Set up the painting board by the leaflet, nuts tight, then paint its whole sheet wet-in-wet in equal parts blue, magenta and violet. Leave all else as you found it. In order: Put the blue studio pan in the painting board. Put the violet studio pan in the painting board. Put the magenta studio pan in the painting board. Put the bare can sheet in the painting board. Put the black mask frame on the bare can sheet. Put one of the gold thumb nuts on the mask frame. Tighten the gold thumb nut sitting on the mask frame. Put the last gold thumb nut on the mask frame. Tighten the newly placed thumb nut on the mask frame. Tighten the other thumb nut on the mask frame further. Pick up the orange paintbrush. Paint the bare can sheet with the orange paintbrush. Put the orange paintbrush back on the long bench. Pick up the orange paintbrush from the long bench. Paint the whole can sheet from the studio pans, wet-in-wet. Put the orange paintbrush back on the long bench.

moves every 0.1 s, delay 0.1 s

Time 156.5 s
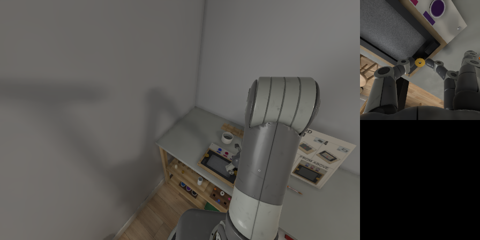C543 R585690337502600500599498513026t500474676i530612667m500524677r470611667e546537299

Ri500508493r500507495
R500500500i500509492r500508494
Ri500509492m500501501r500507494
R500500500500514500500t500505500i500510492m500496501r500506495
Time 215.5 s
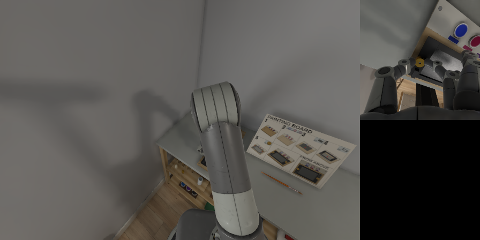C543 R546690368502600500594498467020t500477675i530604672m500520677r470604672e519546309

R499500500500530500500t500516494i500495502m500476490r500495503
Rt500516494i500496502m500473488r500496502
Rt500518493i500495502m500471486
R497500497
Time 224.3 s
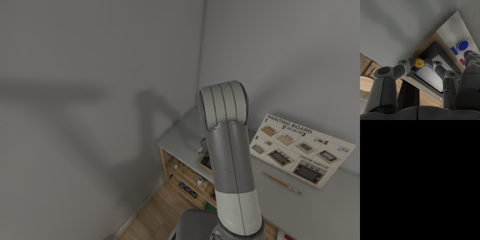C543 R546690369502600500600498501020t500476675i530610669m500520677r470610669e521545309

R500500500500549500500t500514495m500478491
R500500500500548500500t500516494i500494503m500475489r500494503e474510502
R499500500500530500500t500518493i500495502m500471487r500495502
R497500498t500518492i500495502m500471486r500496502
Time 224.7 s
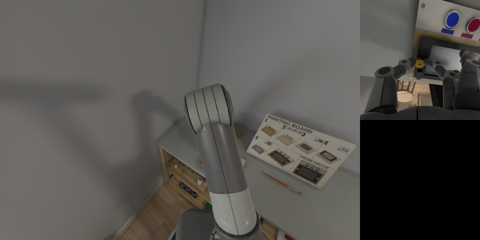C543 R546690369502600499579498438017t500478675i530601674m500519677r470601674e512549310

Ri500495502r500495502
hold
Rt500513495i500498501m500478491r500498501
Rt500504499i500501500m500492498r500501499
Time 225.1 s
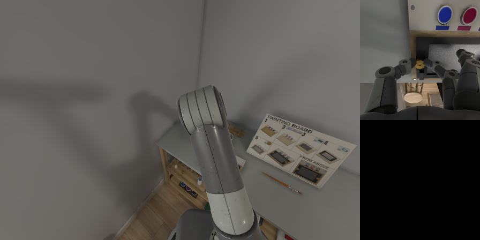C543 R546690369502600499577498436016t500479674i530595676m500519677r470595676e512549310

Rt500499500i500502499m500501500r500503499
Rt500498500m500502500
R497501497499498500500
R498500499500489500500
R499500500500479500500m500498499
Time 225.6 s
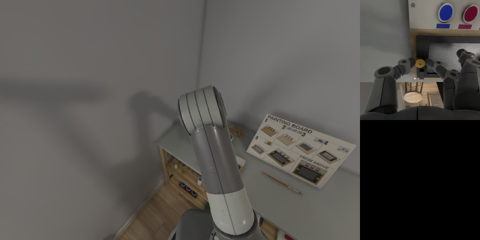C543 R546690369502600499578498437023t500476675i530597675m500523678r470598675e512549310

R500499500500475500500m500497499
R500500500500475500500m500496499
R500500500500475500500
R501499500500475500500m500496499
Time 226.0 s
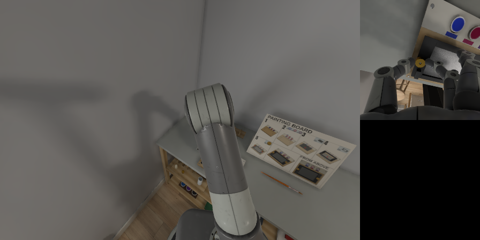C543 R545690369502600500596498472023t500476675i530597675m500522677r470598675e517546309

R500499500500475500500t500501499
R500500500500477500500
R500500500500486500500
R500499500
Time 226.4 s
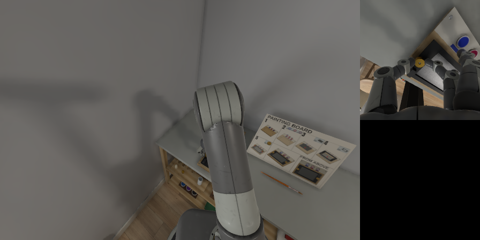C543 R546690369503600501600497505023t500476675i530597675m500522677r470598675e521545309

hold
R500500500500500500500m500497498
Rt500500501i500527482m500496499r500526482
Rt500505499i500521487m500489497r500520487
